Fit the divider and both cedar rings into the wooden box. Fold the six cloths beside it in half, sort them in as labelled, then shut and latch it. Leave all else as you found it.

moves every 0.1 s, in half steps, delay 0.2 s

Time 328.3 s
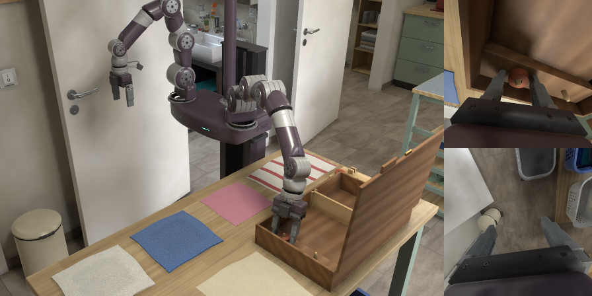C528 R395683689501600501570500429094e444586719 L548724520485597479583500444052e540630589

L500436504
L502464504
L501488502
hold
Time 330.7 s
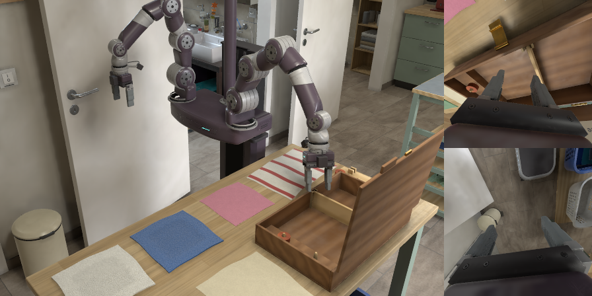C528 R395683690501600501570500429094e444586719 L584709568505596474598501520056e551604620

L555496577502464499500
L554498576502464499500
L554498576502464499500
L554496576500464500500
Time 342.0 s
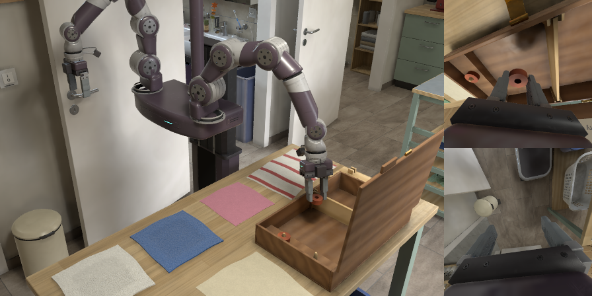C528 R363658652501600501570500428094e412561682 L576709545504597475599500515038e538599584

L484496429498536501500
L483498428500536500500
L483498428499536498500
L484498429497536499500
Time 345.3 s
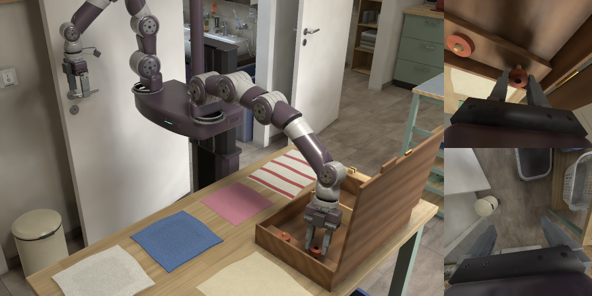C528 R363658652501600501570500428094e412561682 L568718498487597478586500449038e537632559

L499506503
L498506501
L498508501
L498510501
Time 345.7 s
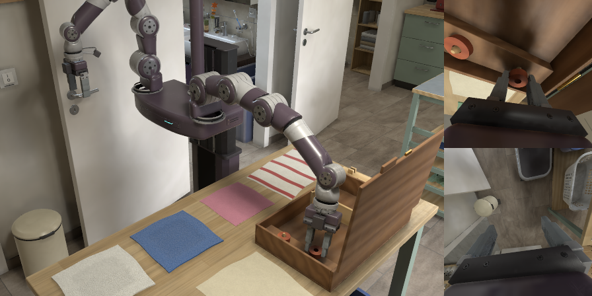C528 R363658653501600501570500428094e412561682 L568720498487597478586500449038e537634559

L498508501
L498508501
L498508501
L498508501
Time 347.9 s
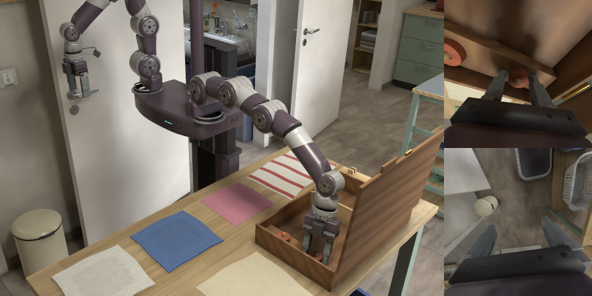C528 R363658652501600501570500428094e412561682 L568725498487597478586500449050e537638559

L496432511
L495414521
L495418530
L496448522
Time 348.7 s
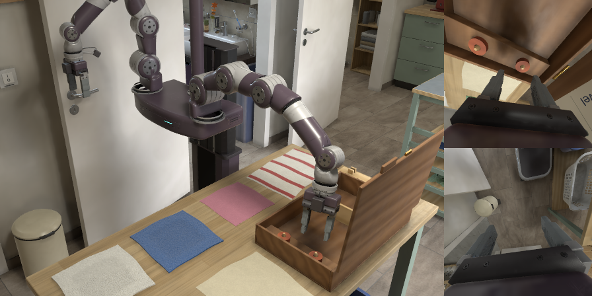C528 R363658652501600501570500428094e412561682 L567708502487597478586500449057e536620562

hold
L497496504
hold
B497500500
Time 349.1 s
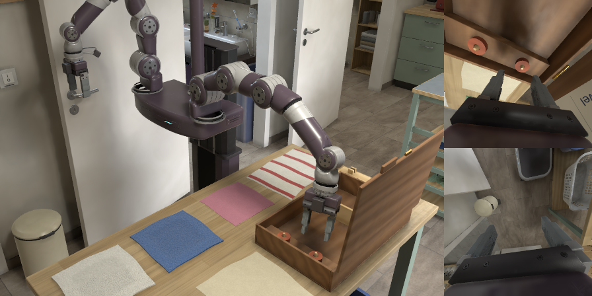C528 R363658653501600501570500428094e412561682 L567708502487597478586500449057e536619562

B486499500
B472498500
B458498499
B448497499
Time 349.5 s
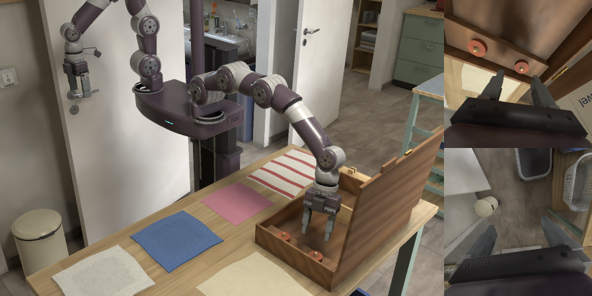C528 R365658655501600501570500428094e416561686 L570708505487597478586500449057e540619566

B441497499
B439496500
B441497500
B447497499
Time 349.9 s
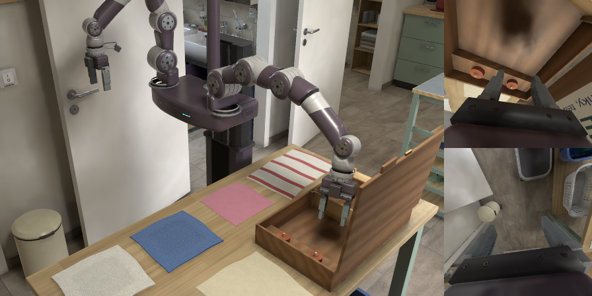C528 R383657675500600500569500428094e432561704 L587708524487597478586500449057e556619583

B457498499
B470498500
B485499500
hold
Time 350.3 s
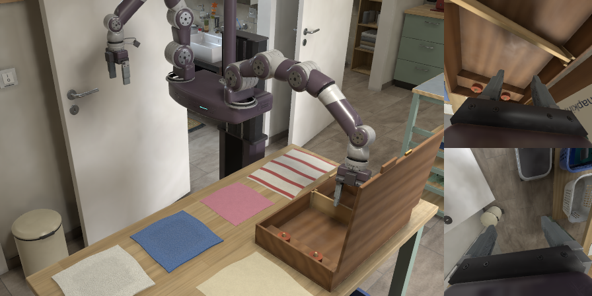C528 R397657689500600500569500428094e445561717 L600708538486596477586500448057e568620597

hold
hold
hold
hold
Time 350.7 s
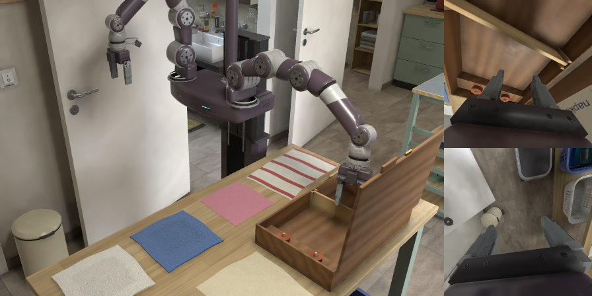C528 R395658688501600501569500428094e445561718 L599708537487597478586500448057e569620597

hold
hold
hold
L471496513503486501500
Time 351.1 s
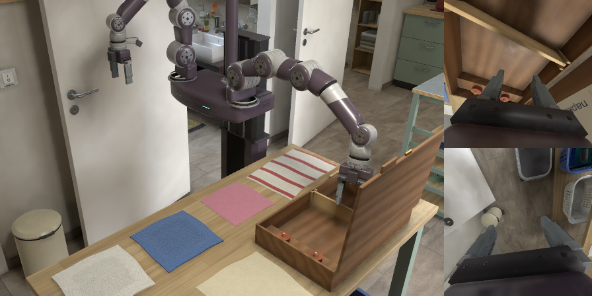C528 R396658689501600500569500428094e445561718 L600708538487597478586500448057e569619598

L445496528506470499503
L434494538506464499500
L432492539507466501500
L433494536507466501500
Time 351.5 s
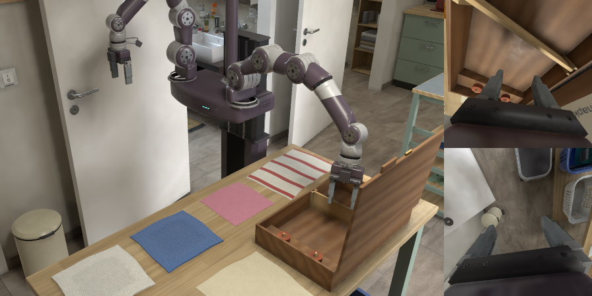C528 R396658689501600501569500428094e445561718 L591708542491597479593501464060e563610599

L434496533507464501503
L432496534508464503500
L433494536510466502500
L433494536509466500500
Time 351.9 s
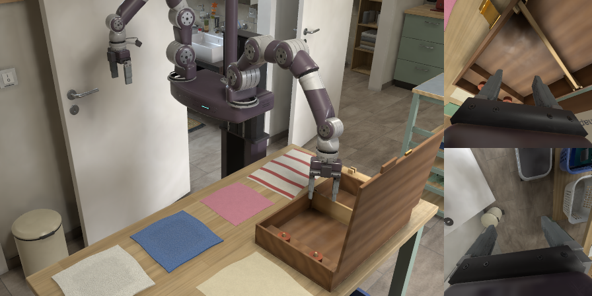C528 R396658689501600501569500428094e445561718 L577707550496598482599502489063e554600601

L433494536507466501504
L433496536508464503500
L433496536508464503500
L433496536507466501500
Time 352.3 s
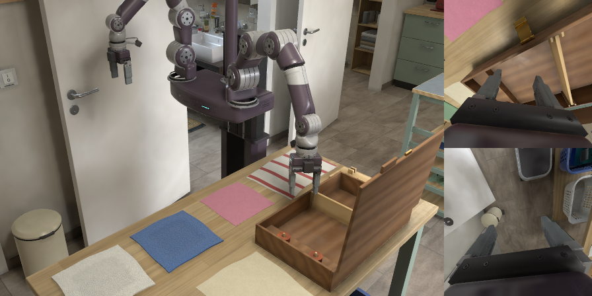C528 R396658689501600501569500428094e445561718 L564706557500599487599502515067e546594602

L433494536507466501503
L431496537508464503500
L430500540508464503500
L431506542505472502500
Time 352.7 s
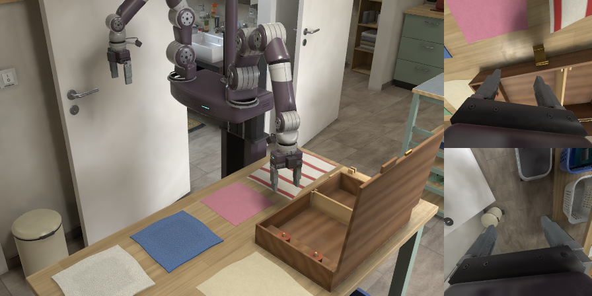C528 R396658689501600501569500428094e445561718 L550706565502600493592501540070e537589604

L430512544504478503500
L430516547504482504500
L430518547504482504504
L430520547502482504500
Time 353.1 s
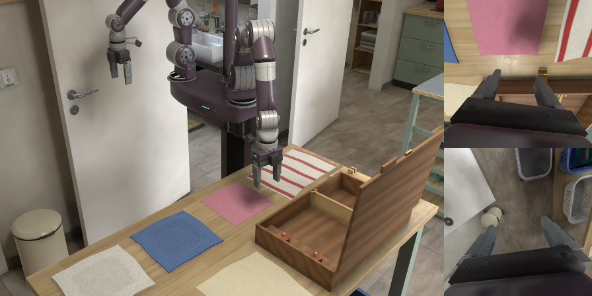C528 R396658689501600501569500428094e445561718 L535708574503600497583500556070e529588605

L429520550502482504500
L429520550502484504500
L433518545502484504500
L459510530502490504500
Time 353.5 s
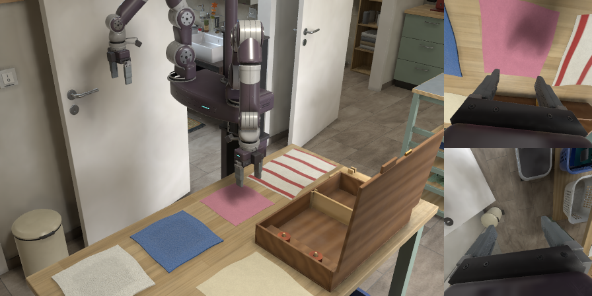C528 R396658689501600501569500428094e445561718 L520713584502600499575500566074e520589606

L484504513
L498500501501500502500
hold
L500502500
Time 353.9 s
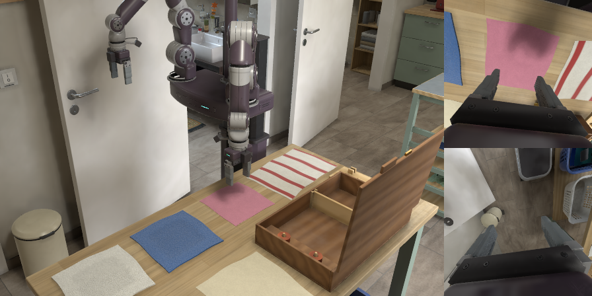C528 R396658689501600501569500428094e445561718 L515714587501600500572500569074e516589606

L498524501
L497548504500502500500
L497562504500504500500
L497564504500504500500
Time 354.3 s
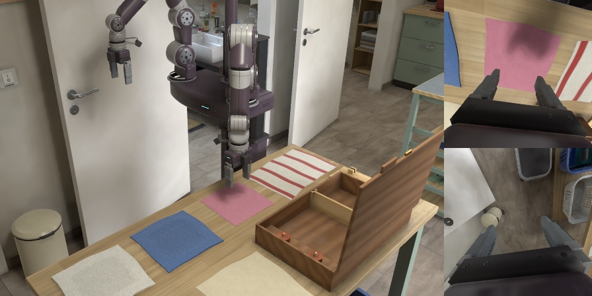C528 R396658689501600500569500428094e445561718 L515719587500600500573500569074e516594603

L497562504498504501500
Re500498500 L498556505498504501500e497554490
L498534505
hold
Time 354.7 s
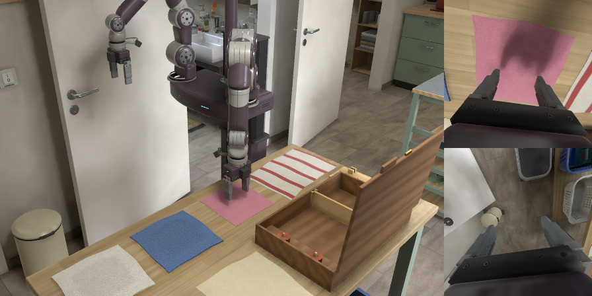C528 R396658689501600501569500428094e445561718 L514733588500600501575500567074e515606597

hold
hold
L501500502
L501502502
L501504502
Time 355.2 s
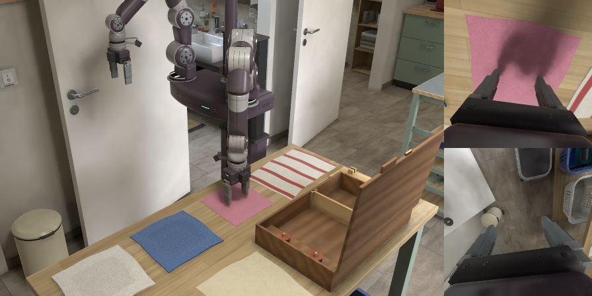C528 R396658689501600501569500428094e445561718 L514734588500600500575500566074e515608597

L501506502
L501508502
Re499500498 L501508502e499510507
L501506502
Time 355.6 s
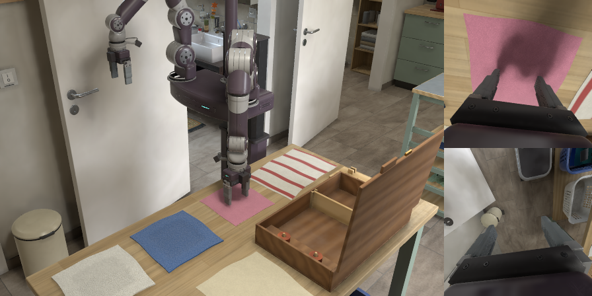C528 R396658689501600501569500428094e445561718 L514736588500600500575500566074e515609596

L501506502
L501506502
L500506500
L501498502
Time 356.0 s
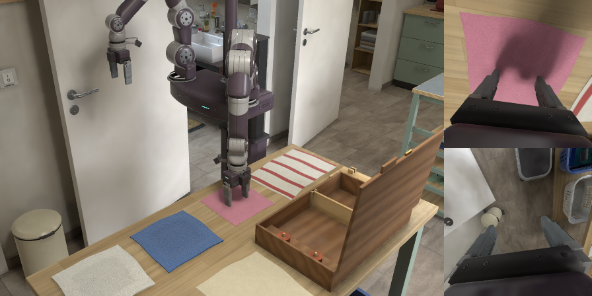C528 R396658689501600501569500428094e445561718 L514737588500600500575500566074e515611597

L501498502
hold
hold
hold
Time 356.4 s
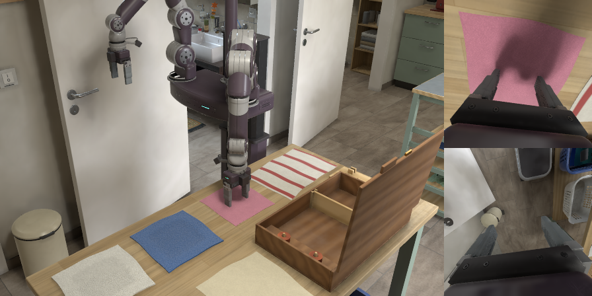C528 R396658689501600501569500428094e445561718 L514737588500600500575500566074e515611597

hold
hold
L500502500
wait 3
L501502502
L501504502500500500494
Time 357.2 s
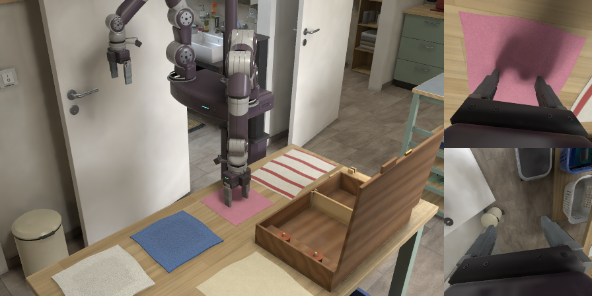C528 R396658689501600501569500428094e445561718 L514737588500600501575500566074e515611597

hold
hold
L500502500
L500502500498500501493
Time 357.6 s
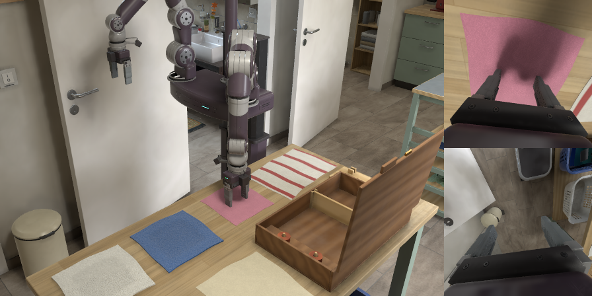C528 R396658689501600501569500428094e445561718 L514737588500600501575499566069e515611597

hold
L501504502
hold
L500504500500500500494
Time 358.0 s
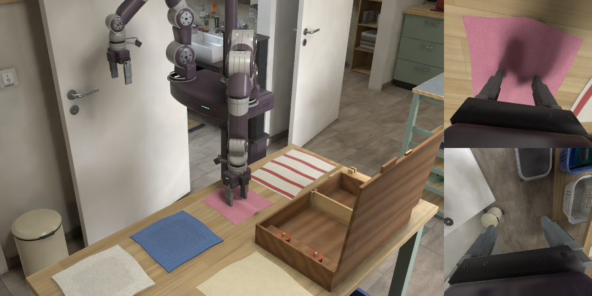C528 R396658689501600501569500428094e445561718 L514737588500600500575500566062e515611597

hold
L500502500
hold
L500504500498500501493
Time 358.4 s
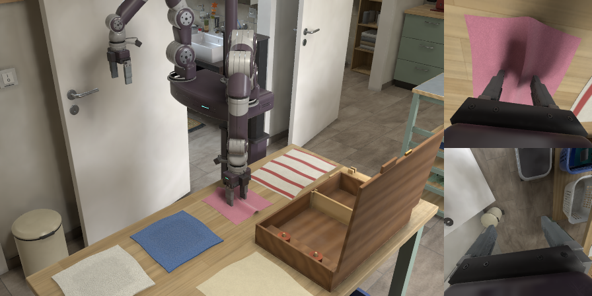C528 R396658689501600501569500428094e445561718 L514737588500600501575499566056e515611597

hold
hold
L501502502
L501502502500500500494
hold
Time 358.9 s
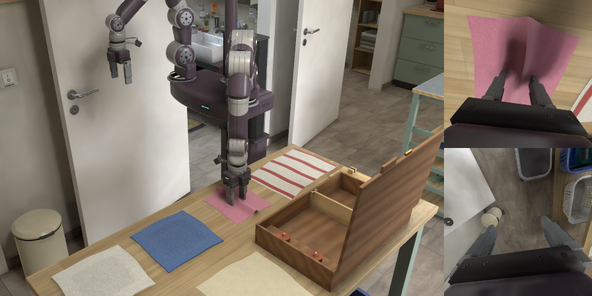C528 R396658689501600501569500428094e445561718 L514737588500600500575500566049e515611596

L498504501
hold
L500504500498500501494
hold
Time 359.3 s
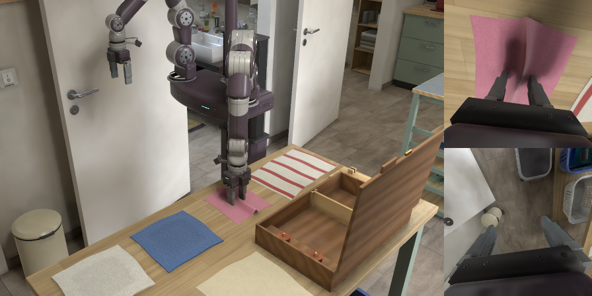C528 R396658689501600501569500428094e445561718 L514737588500600501575499566043e515611596

L501502502
hold
L500504500500502500493
hold
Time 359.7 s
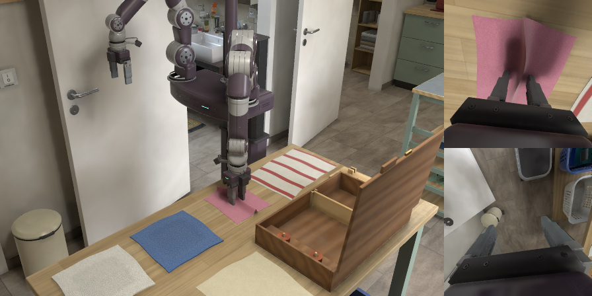C528 R396658689501600501569500428094e445561718 L514737588500600500575500566037e515611596

hold
L500502500
L500502500498500501494
hold
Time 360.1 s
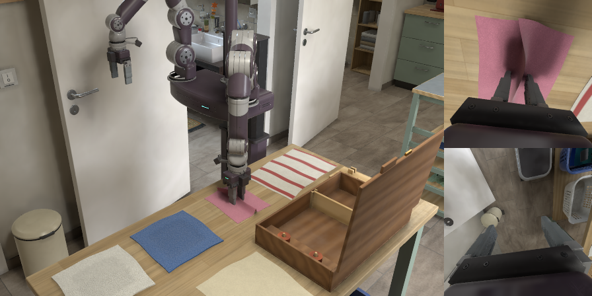C528 R396658689501600500569500428094e445561718 L514737588500600501575500566030e515611596

L501504502
L501504502500500500500
L500504500500500500493
hold
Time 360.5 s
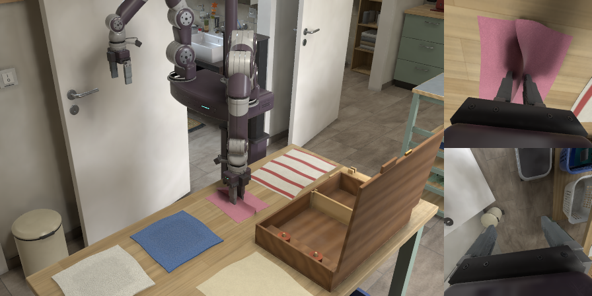C528 R396658689501600501569500428094e445561718 L514737588500600500575500566025e515611596

L500502500
hold
L500504500500500500494
hold
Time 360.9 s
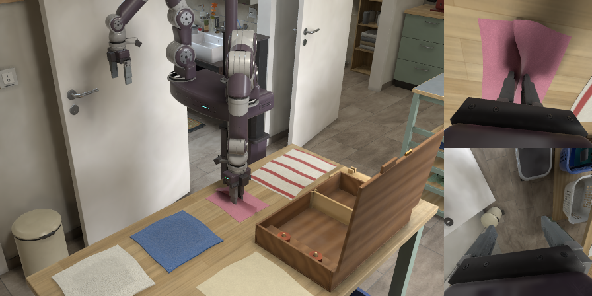C528 R396658689501600501569500428094e445561718 L514737588500600500575500566018e515611596

L500502500498500501495
hold
hold
L500504500500500500500
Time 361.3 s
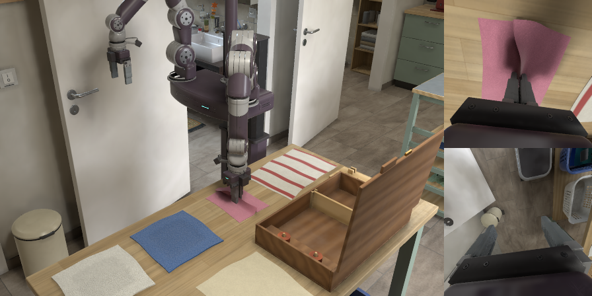C528 R396658689501600501569500428094e445561718 L514737588500600500575500566007e515611596

L500504500500500500495
hold
hold
hold
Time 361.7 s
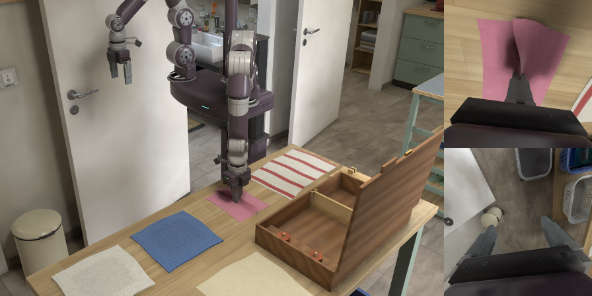C528 R396658689501600501569500428094e445561718 L514737588500600500575500566002e515611596

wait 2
Re498500501 L501492502e500494518
L501480502e498484523
Re499500498 L500472500e500474513
L501470502e498472510
L501470502500500500500e500474513
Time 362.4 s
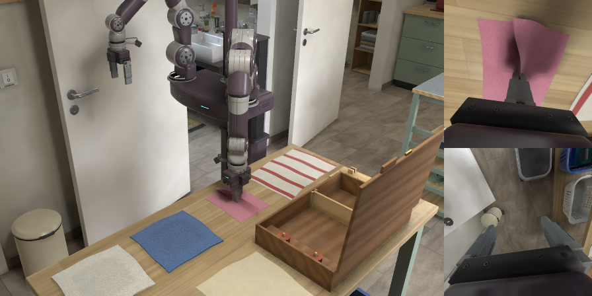C528 R396658689501600501569500428094e445561718 L514735588500600500575500566002e515608599

L499470503
L499472503
L501474502
L501482502
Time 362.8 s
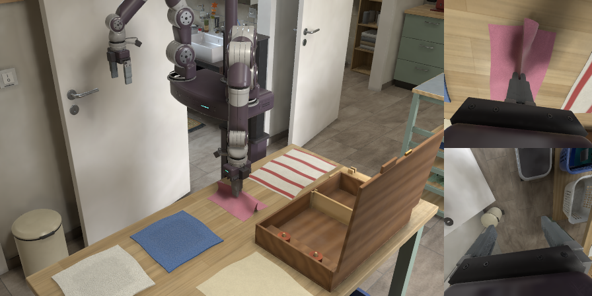C528 R396658689501600501569500428094e445561718 L514729588500600500575500566002e515602602

hold
hold
hold
hold
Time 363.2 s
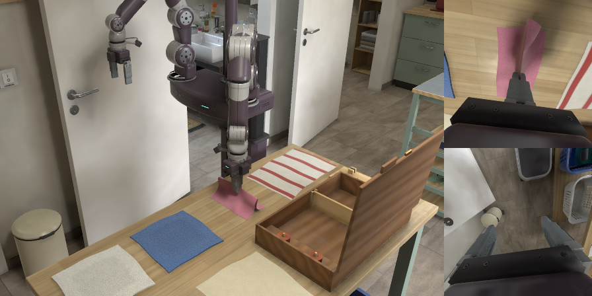C528 R396658689501600501569500428094e445561718 L514726588500600500575500566002e515600602

hold
L501488502
L501478502
L501472502
L501474502
L502474504e501482520
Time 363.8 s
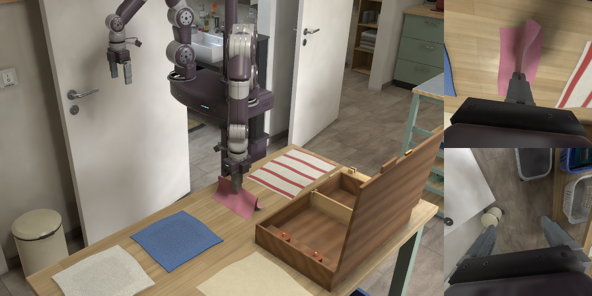C528 R396658689501600501569500428094e445561718 L514723588500600500575500566002e516597604

L503472501e503480523
L509468500
L515462499
L519460497
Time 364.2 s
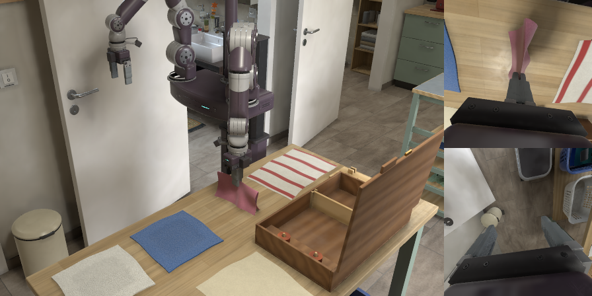C528 R396658689501600501569500428094e445561718 L514718588500600500575500566002e517593609

L519458497
L518458495
L518460495
L519460497
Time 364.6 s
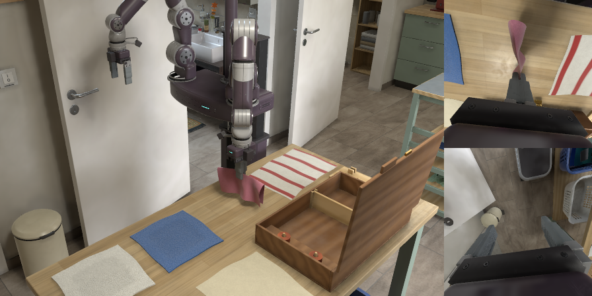C528 R396658689501600501569500428094e445561718 L518709587500600500575500566002e519586614

L519458497
L519460497
L516462496
L513476498
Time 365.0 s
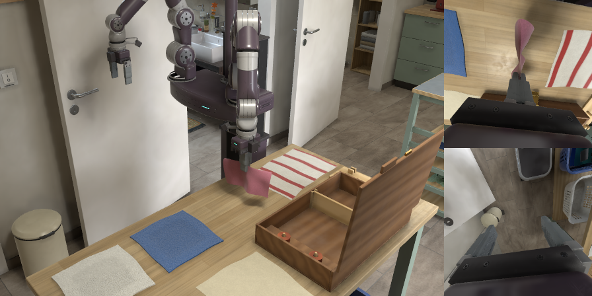C528 R396658689501600501569500428094e445561718 L522700586500600500575500566002e521581619

L504490500
hold
hold
hold
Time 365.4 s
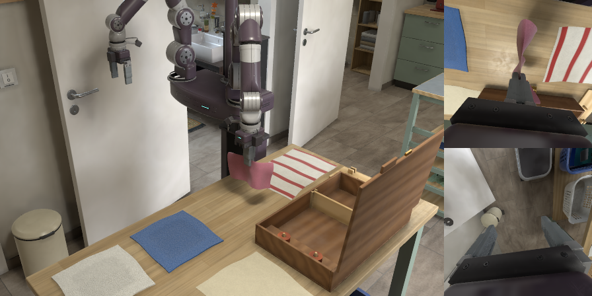C528 R396658689501600501569500428094e445561718 L524697586500600500575500566002e522579621

hold
hold
hold
hold
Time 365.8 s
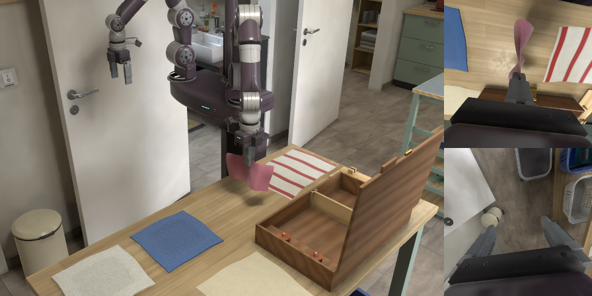C528 R396658689501600501569500428094e445561718 L524697586500600500575500566002e522579621

hold
hold
hold
hold
